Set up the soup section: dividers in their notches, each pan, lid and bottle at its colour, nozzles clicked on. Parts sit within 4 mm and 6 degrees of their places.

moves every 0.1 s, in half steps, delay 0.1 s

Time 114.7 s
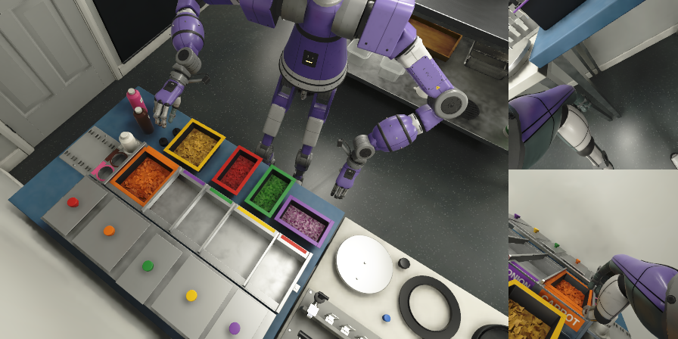C563 R428717405474584452461445426030t515524624i523569625m506570626r490540566e450674520 L596785379510597523539475589096t515512623i521394624m504394625r487393622e660686405

B493542491
B493542491
B493540492
B493539492
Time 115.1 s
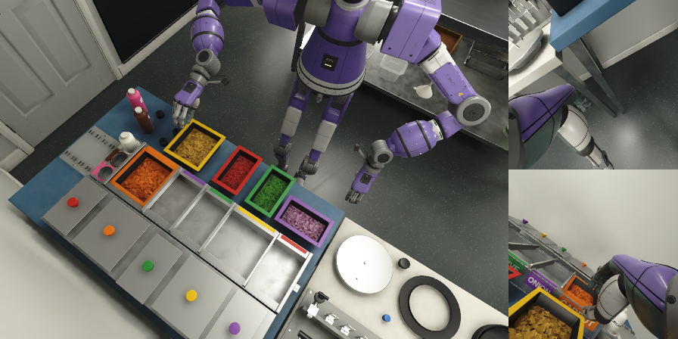C563 R444717404472584453459445427030t515524624i523569625m506570626r490540566e469674519 L611785374510597522542475587096t515512623i521394624m504394625r487393622e676686398

B493539492
B493537492
B493536493
B494535493
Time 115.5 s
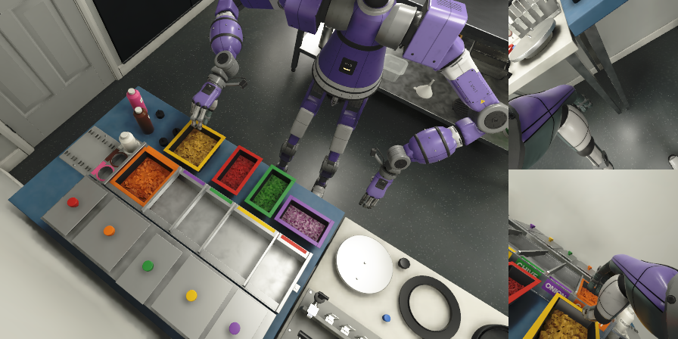C563 R458717403471584454458445428030t515524624i523569625m506570626r490540566e486674517 L624785369511597522544475587096t515512623i521394624m504394625r487393622e690686392

B494533493
B494531493
B494530494
B495527495
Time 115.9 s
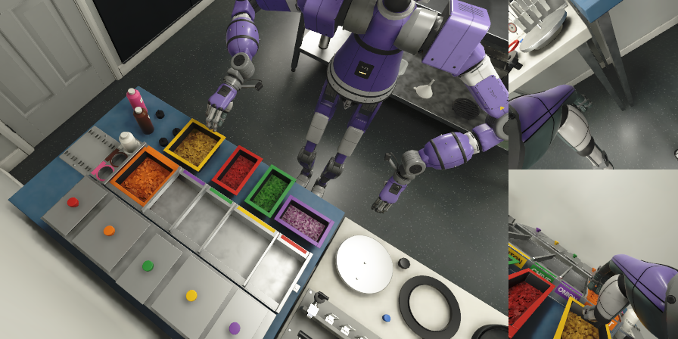C563 R471717402470584454456445429030t515524624i523569625m506570626r490540566e500674515 L636785365511597522545475586096t515512623i521394624m504394625r487393622e702686386

B496525495
B496522495
B496520496
B497517497
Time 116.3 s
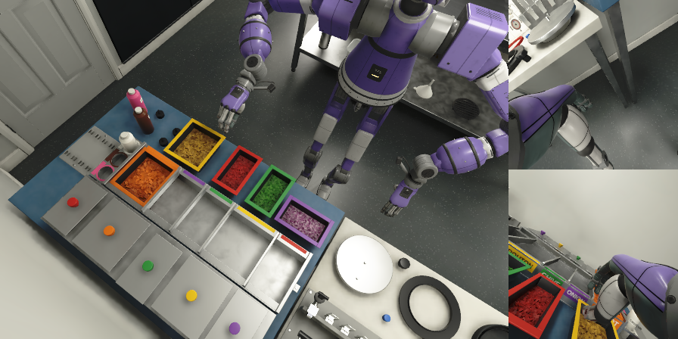C563 R480717401470584455455445429030t515524624i523569625m506570626r490540566e510674514 L644785361512597522547475585096t515512623i521394624m504394625r487393622e710686382

B498514497
B498512497
B498509498
B499506499
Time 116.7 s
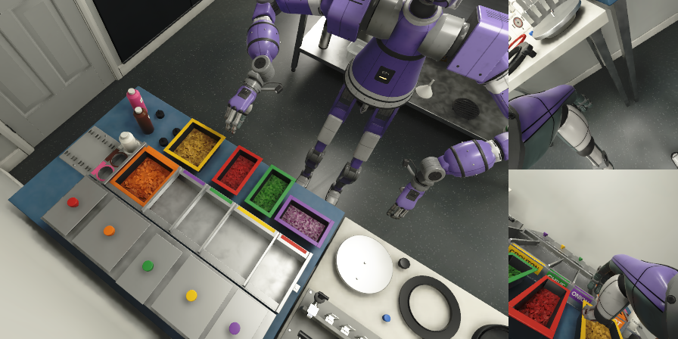C563 R485717400469584455454445430030t515524624i523569625m506570626r490540566e516674513 L649785359512597522547475585096t515512623i521394624m504394625r487393622e714686379

hold
hold
hold
Re510518503
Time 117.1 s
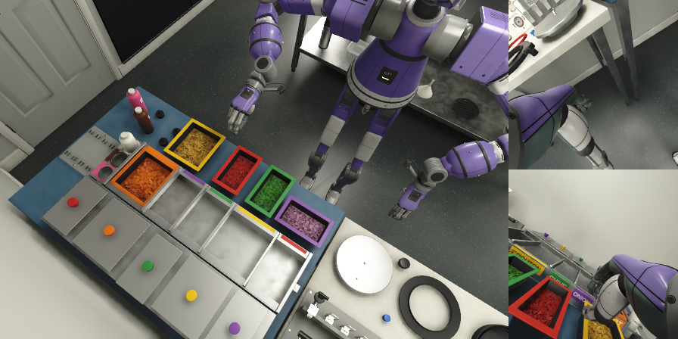C563 R486717400469584455454445430030t515524624i523569625m506570626r490540566e516674513 L650785358512597522547475585096t515512623i521394624m504394625r487393622e715686379

Re523544505
Re535562504
Re540566501
Re542566497
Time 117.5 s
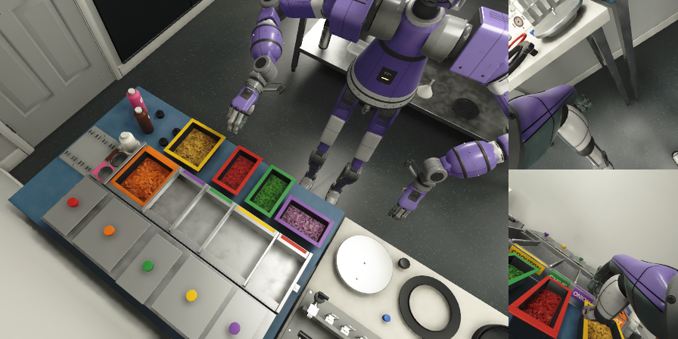C563 R486717400469584455454445430030t515524624i523569625m506570626r490540566e523685513 L650785358512597522547475585096t515512623i521394624m504394625r487393622e715686379

Re544566493
Re545564487
Re548566481
Re550566474
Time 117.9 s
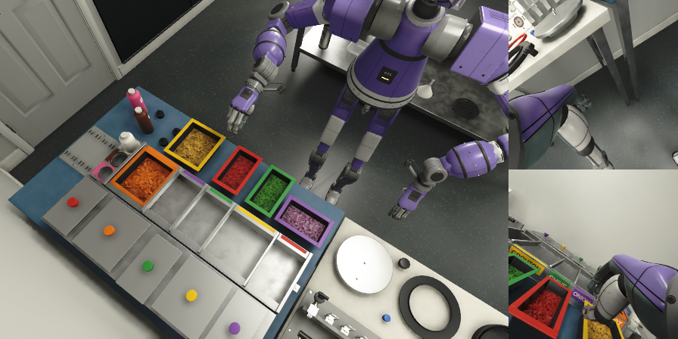C563 R486717400469584455454446430030t515524624i523569625m506570626r490540566e532699511 L650785358512597522547475585096t515512623i521394624m504394625r487393622e715686379

Re551564468
Re534540476
hold
hold
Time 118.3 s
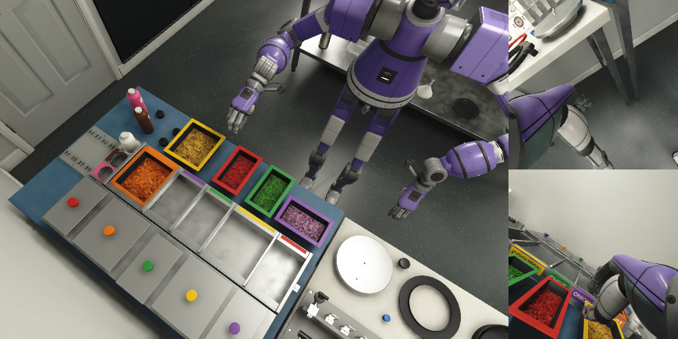C563 R486717400469584455454445430030t515524624i523569625m506570626r490540566e539708506 L650785358512597522547475585096t515512623i521394624m504394625r487393622e715686379

hold
R500500500
R498500501502500499500
R492502503507500495500
R484506509515500490500
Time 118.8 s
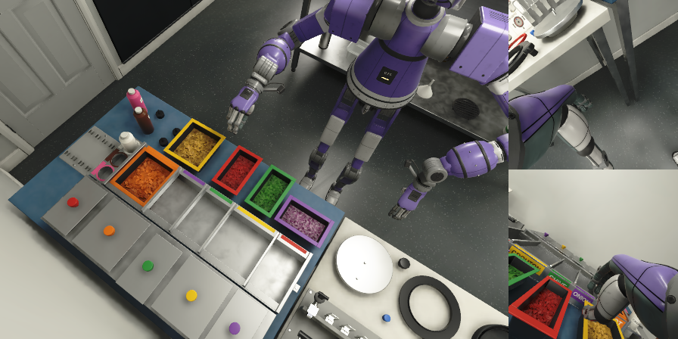C563 R486717400470584456454447429030t515524624i523569625m506570626r490540566e538707506 L650785358512597522547475585096t515512623i521394624m504394625r487393622e715686379

R476512515524500485500
R470514517529500482500
R467514519530500481500
R460516526529498479500
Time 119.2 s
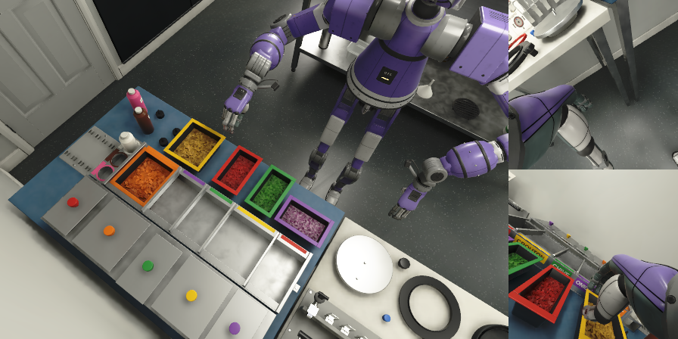C563 R481720404480594471449465421030t515524624i523569625m506570626r490540566e526697506 L650785358512597522547475585096t515512623i521394624m504394625r487393622e715686379

R448524537524498483500
R441530545513500491500
R447530546492500503500
R457528543476498515500
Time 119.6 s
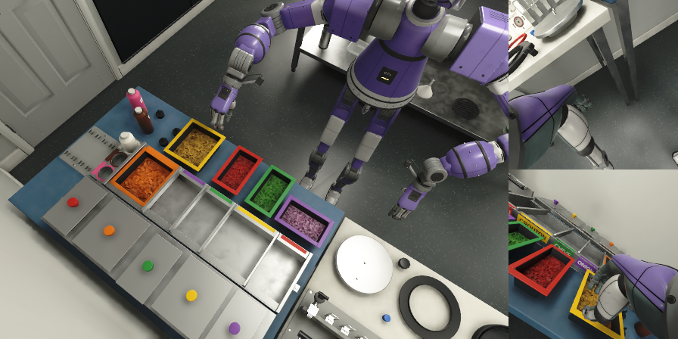C563 R470726412490598484447481417030t515524624i523569625m506570626r490540566e522690508 L650785358512597522547475585096t515512623i521394624m504394625r487393622e715686379

R467524536470500519500
R470520531468500520500
R475520527468500520500
R479522525473500517500
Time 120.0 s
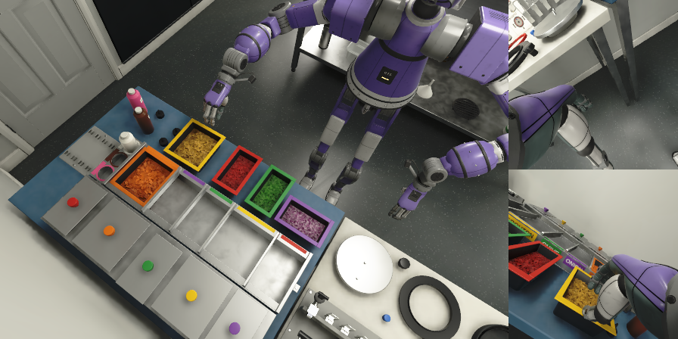C563 R463730419477590463452456424030t515524624i523569625m506570626r490540566e531694515 L650785358512597522547475585096t515512623i521394624m504394625r487393622e715686379

R484530519482502513500e502490513
R488530511490502507500e504506499
R497520502e505512494
hold
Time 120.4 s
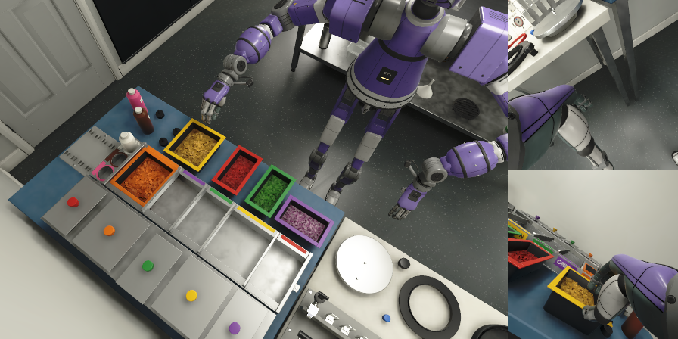C563 R460736422470583453455444430030t515524624i523569625m506569626r490540566e532694516 L650785359512597522547475585096t515512623i521394624m504394625r487393622e715686379

hold
hold
R494512492
R490526485
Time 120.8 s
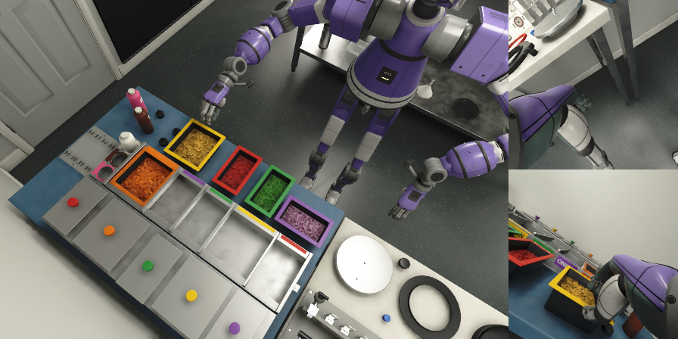C563 R459737421470583453455444430030t515524624i523569625m506569626r490540566e532695515 L650785358512597522547475585096t515512623i521394624m504394625r487393622e715686379

R485538479
R485542476t500502501i500498500m500497500
R488536479t500504501i500495500m500494500
R492524486t500504500
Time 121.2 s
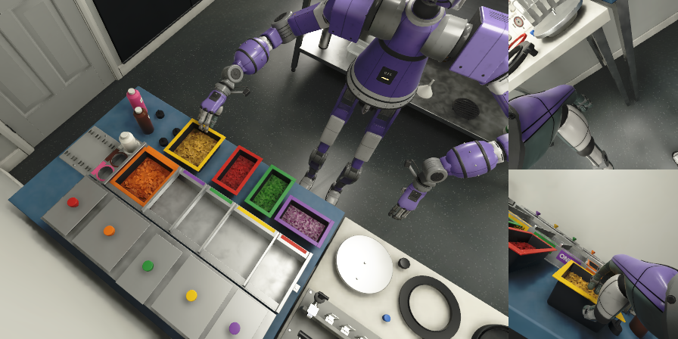C563 R457745417471583453455444430026t515526625i523567625m506567626r490540566e533703507 L650785358512597522547475584096t515512623i521394624m504394625r487393622e715686379

Ri500499500m500499500
R499504498t501515496i499494498m500493497r500500499
Rt500501500i500498500m500499500r500500501
Rt500508498i500496499m500495498r500500499
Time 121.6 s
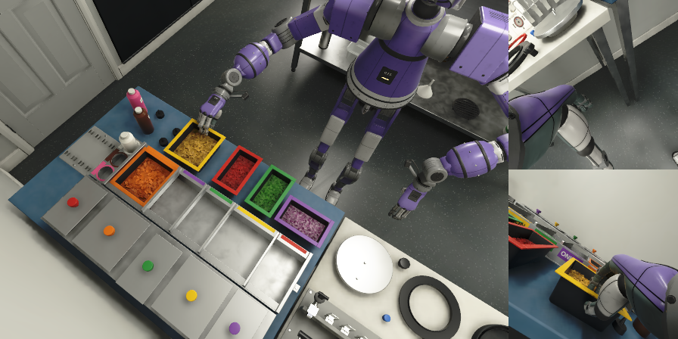C563 R456746416471583453455444430011t516536623i523562624m506561624r490540565e533704505 L650785358512597522547475585096t515512623i521394624m504394625r487393622e715686379

Rt502523490i499488496m499488495r500501498
Rt499500501i501498501m500497501r500500501
Rt499489503i501504502m501505502
Rt502513495i499495498m500493497r501500500
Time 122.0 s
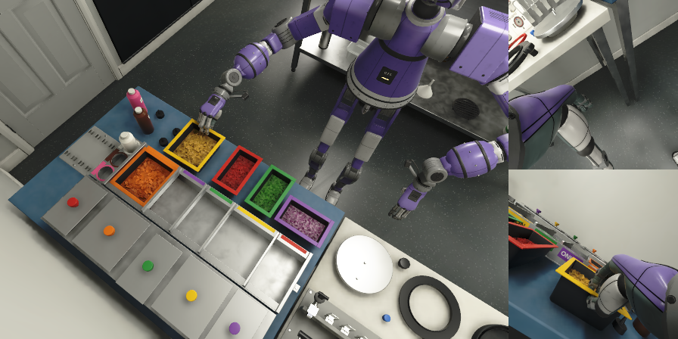C563 R456746416471583453455444430007t515537623i524559625m506559625r490540566e533704505 L650785358512597522547475585096t515512623i521394624m504394625r487393622e715686379

Rt506541476i496479490m499479488r500500497
Rt509550461i495472485m498473483r500500497
Rt509544465m498474483r500500497
Rt509542466i497473485m499473482r500500497
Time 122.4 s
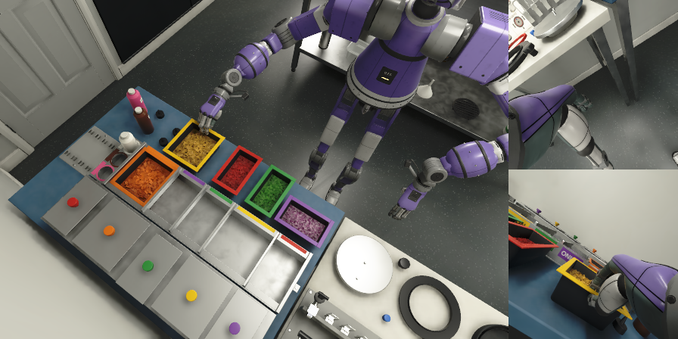C563 R456746416471583453455444430000t516546620i522557624m506556624r490540563e533704505 L650785358512597522547475585096t515512623i521394624m504394625r487393622e715686379

Rt508541467m498473482
Rr500500497
hold
Rr500501497
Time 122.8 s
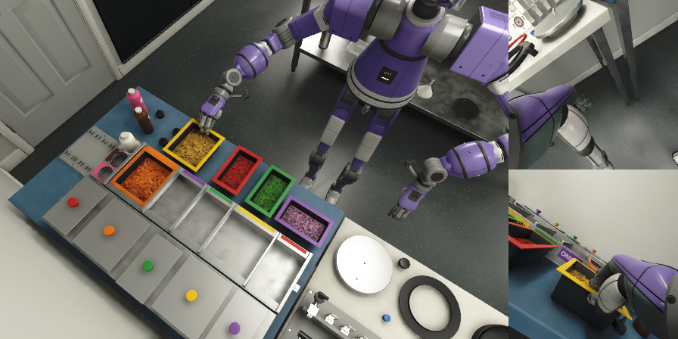C563 R456746416470583453456444430000t516546620i523557624m506556624r490540559e533704505 L650785358512597522547475585096t515512623i521394624m504394625r487393622e715686379

R498496501
R498478501
R498454501r500501499
R502428499e464434538
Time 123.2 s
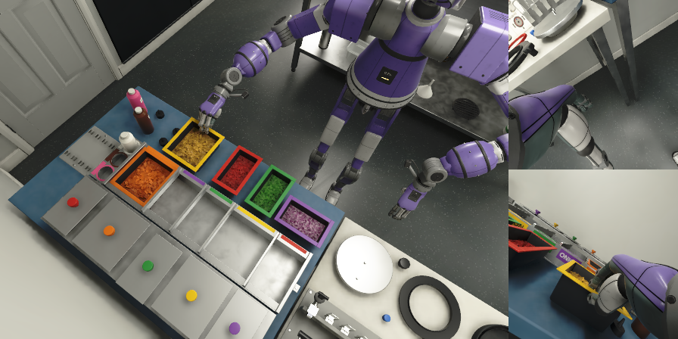C563 R456742416470583453455444430000t517546620i523557624m506556624r490542557e530700508 L650785358512597522547475585096t515512623i521394624m504394625r487393622e715686379

R506406491e475450530
R514396475498498501500t507541468m498472481r500501499e497492507
R521400460e507520485
R528412443
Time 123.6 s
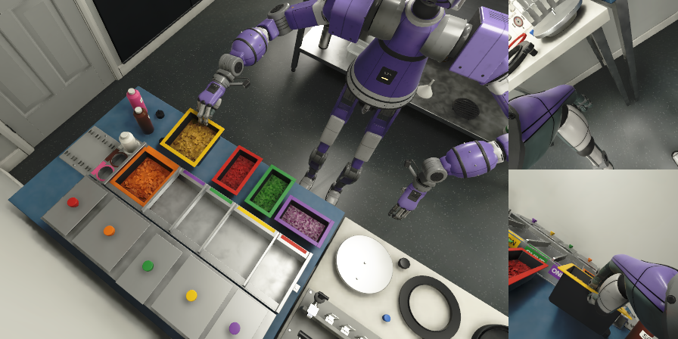C563 R458722412471583453456445429000t517546620i523557624m506556624r490543556e528696510 L650785358512597522547475585096t515512623i521394624m504394625r487393622e715686379

R535434428
R542456414
R546472406497500502500
R549486403
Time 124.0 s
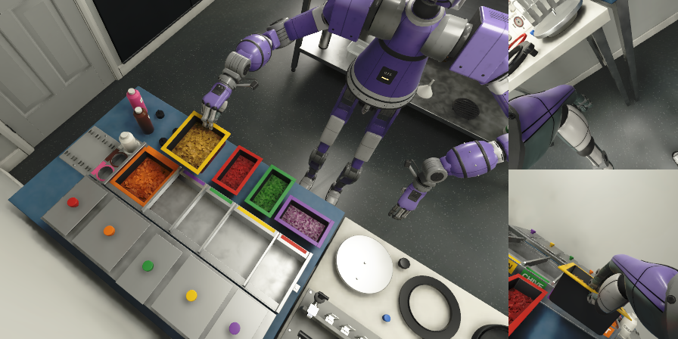C563 R466712395471583453456445429000t517546620i523557624m506556624r490543556e527704496 L650785358512597522547475585096t515512623i521394624m504394625r487393622e715686379

R551490402
R549492403
R549492403t506540469m498472479
R549492403
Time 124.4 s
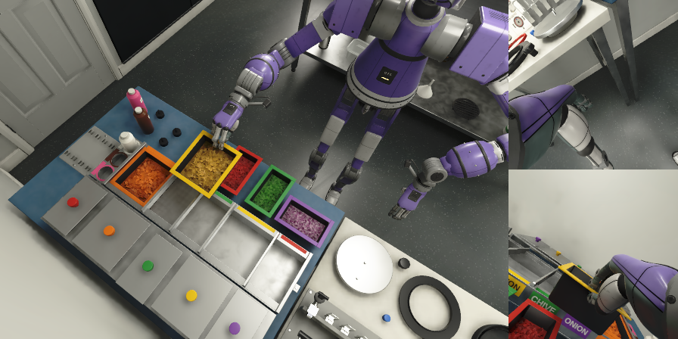C563 R476710374470583453456444430000t517546620i523557624m506556624r490543556e529711477 L650785358512597522547475585096t515512623i521394624m504394625r487393622e715686379

R547494405
R549492403
R549494403
R549492406496500501500
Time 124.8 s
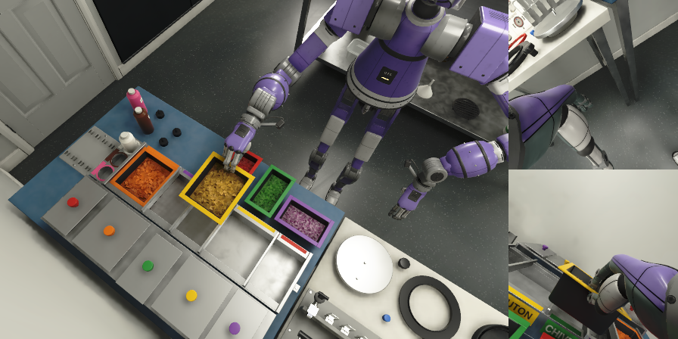C563 R486709353470583453456444430000t517545620i523557624m506556624r490543556e534714457 L650785358512597522547475585096t515512623i521394624m504394625r487393622e715686379

R549492406
R549492403
R549496406e527482421
R544512414e508476443
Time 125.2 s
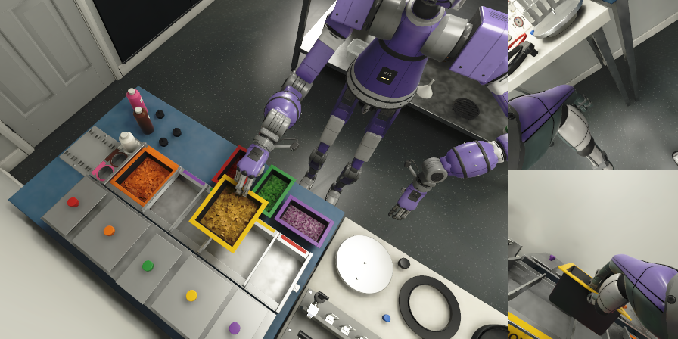C563 R496708332471583452456444430000t517546620i523557624m506556624r490543556e541711438 L650785358512597522547475585096t515512623i521394624m504394625r487393622e715686379

R536532430e494476465
R519558462e501492487
R508576487t505540470i495472484m498472478e511510505
R501572502e507514513
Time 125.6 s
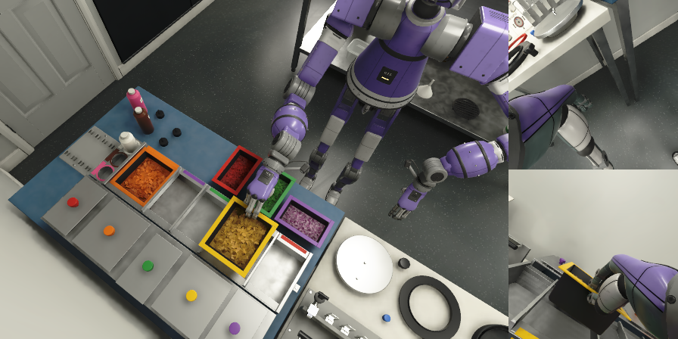C563 R501719322470583452456444430000t516545620i523557624m506556624r490543556e542709434 L650785358512597522547475584096t515512623i521394624m504394625r487393622e715686379

R500552503e497506512
R497526502e493500507
Re498500504
hold
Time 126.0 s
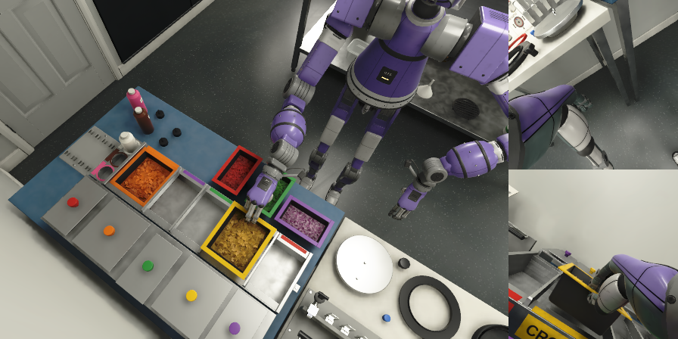C563 R501727322471582452456443430000t516545620i523557624m506555624r490543556e541710436 L650785358512597522547475585096t515512623i521394624m504394625r487393622e715686379

hold
R503508500497500500500
R504518499496500498500
R504524499496498498500t505539471
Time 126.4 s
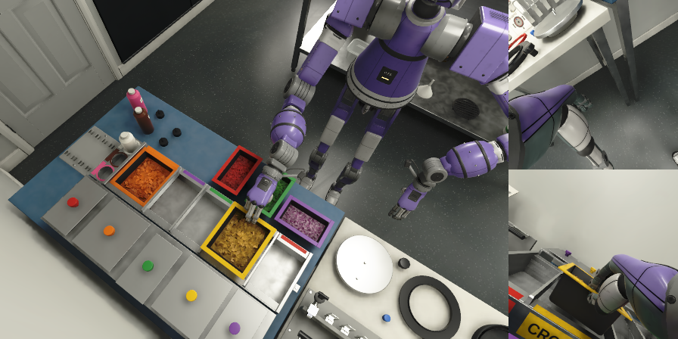C563 R501728322471582451455443431000t516545620i523557624m506556624r490543556e542710436 L650785358512597522547475585096t515512623i521394624m504394625r487393622e715686379

R503520498496498498500
R502512499
hold
hold
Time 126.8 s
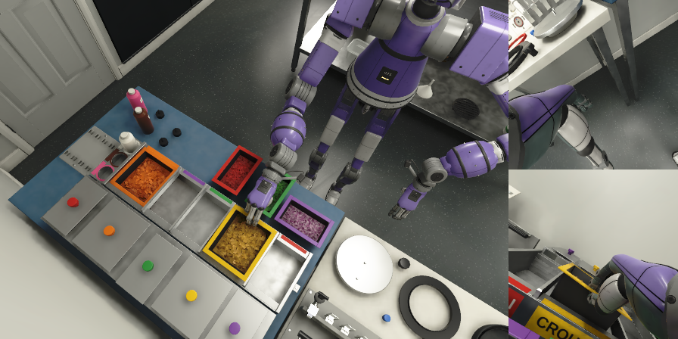C563 R501732322473582450455443431000t516545620i523557624m506555624r490543556e543711436 L650785358512597522547475585096t515512623i521394624m504394625r487393622e715686379

hold
R501510502
R500520503497500500500t505539472m498471477
R496518505
R490506507
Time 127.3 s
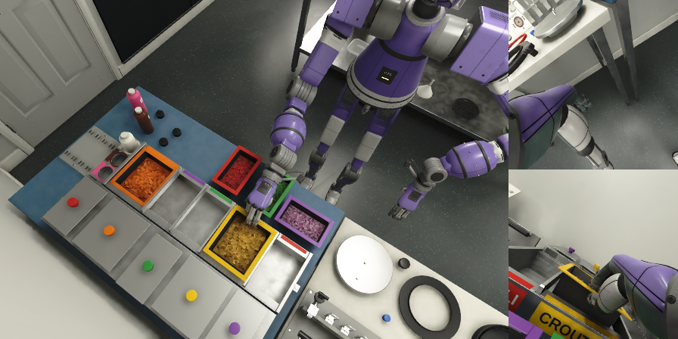C563 R501735322473582449455443431000t516545620i523557624m506555624r490543556e543711436 L650785358512597522547475584096t515512623i521394624m504394625r487393622e715686379

R492506506501500504500
R500510503502500506500
R504510499503500508500
R503510498505500507500t503531481i497479489m498477484
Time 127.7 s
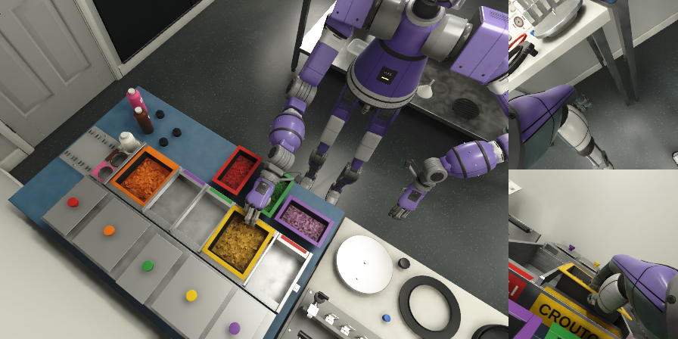C563 R500737323471582450456443431000t516545620i523556624m506555624r490543556e544712436 L650785358512597522547475585096t515512623i521394624m504394625r487393622e715686379

R503506498t500512495i499492497m500491495
Rt500499500i501500500m500501500
Ri501501500
Rt500499500i500501500m499501500
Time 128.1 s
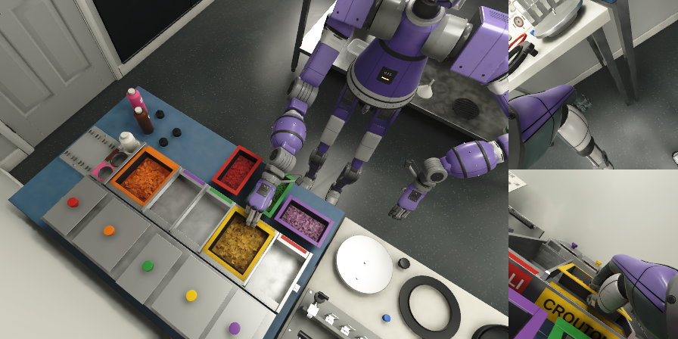C563 R501738322470582452458443429000t516543621i523559625m507557625r490543556e544711435 L650785358512597522547475585096t515512623i521394624m504394625r487393622e715686379

Rt500499499i499501499m500501499
Rt500494500i500505500m500505500r500499502
Rt499484502i500513500m500512500r500499505
Rt499481503i501511501m500510501r500497506
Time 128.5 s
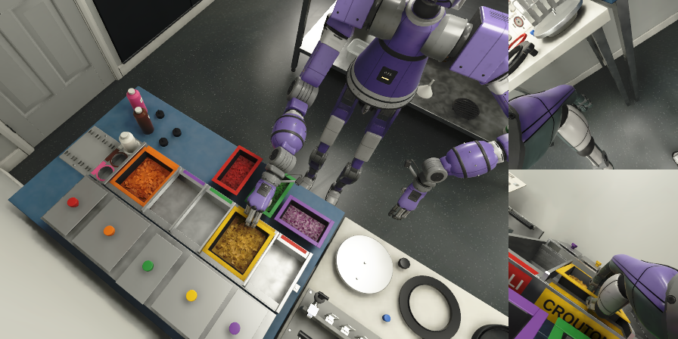C563 R501738322469582452458443430009t516538621i523563625m506561625r490542557e544711435 L650785358512597522547475585096t515512623i521394624m504394625r487393622e715686379

Rt499480503i501505500r500498506
Rt499481503i501499500r500499505
Rt499481503
Rt499481503r500500502
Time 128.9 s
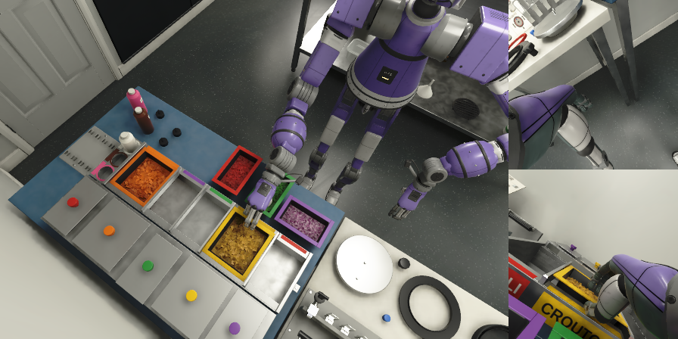C563 R501736322469582451458442430024t516530622i524570625m506569625r490540564e544711435 L650785359512597522547475584096t515512623i521394624m504394625r487393622e715686379

R500510503t499480503
R501510504t499480503
R502508506
R503508508t499481502
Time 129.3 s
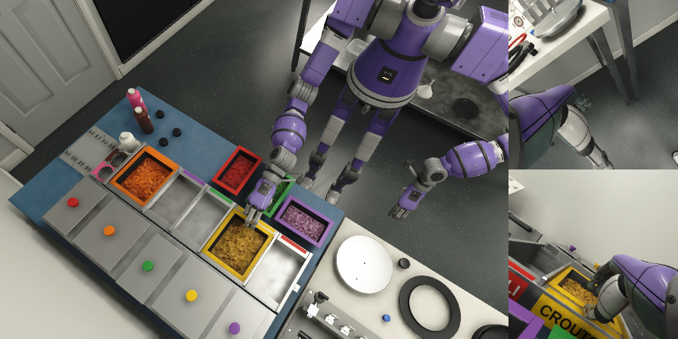C563 R501735322469582451458442430028t515526624i524569625m506569625r490540566e544711436 L650785359512597522547475584096t515512623i521394624m504394625r487393622e715686379

R503506508
R503506508t499482501
R503504508
R502504506t500486501
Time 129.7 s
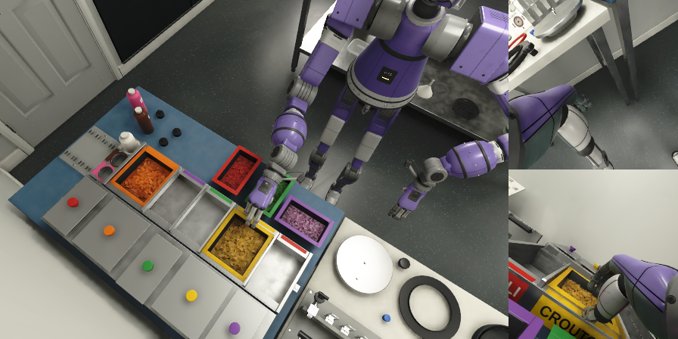C563 R502734323469582451458442430034t515521625i524569625m506569625r490540566e544712437 L650785359512597522547475584096t515512623i521394624m504394625r487393622e715686379

Rt500489500
Rt501509499
Rt501514499
Rt500513499
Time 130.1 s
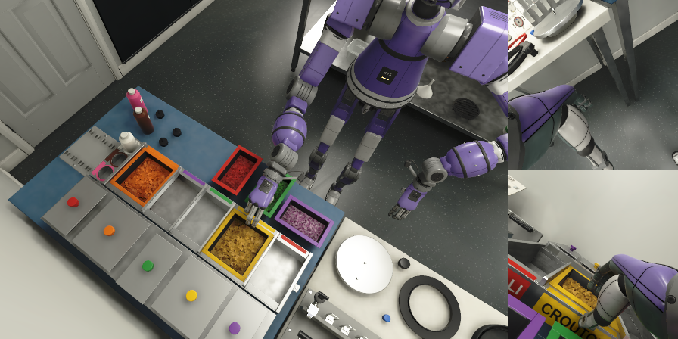C563 R502735324469582452458443430040t515515625i524569625m506569625r490540566e544712437 L650785358512597522547475585096t515512623i521394624m504394625r487393622e715686379

hold
Rt500506499
R501490504t500506499
R505474511t500506499
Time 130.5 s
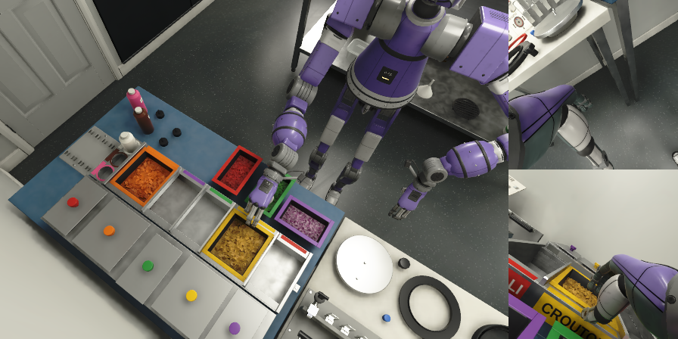C563 R502734324470582452458443430031t515524624i524569625m506569625r490540566e544712438 L650785358512597522547475585096t515512623i521394624m504394625r487393622e715686379

R518472532t500502500
R536484560t500499500e501528560
R548498584502502499500e511538581
R551504589500504497500e522538585
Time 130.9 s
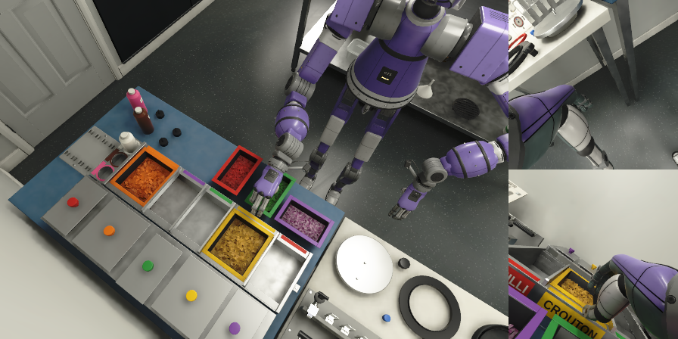C563 R508730335469582452457443430029t515525624i524569625m506569625r490540566e544717449 L650785359512597522547475584096t515512623i521394624m504394625r487393622e715686379

R552506593
R552506590500502500500
R552506593500504500500
R552506593
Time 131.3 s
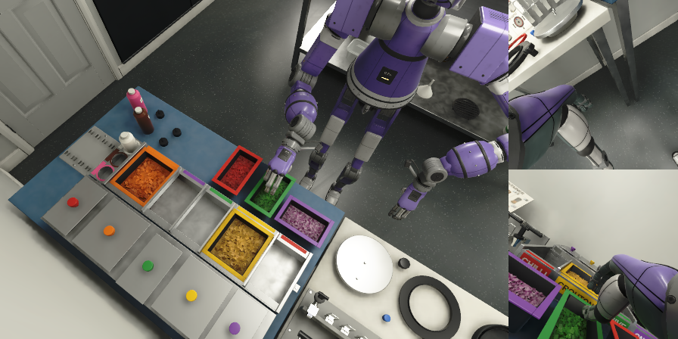C563 R520731355469582453455443431030t515525624i524569625m506569625r490540566e552724467 L650785358512597522547475585096t515512623i521394624m504394625r487393622e715686379

R552506590502502499500
R547506587502502499500e536502585
R537512569e533498570
R523524543500502500500e529498548
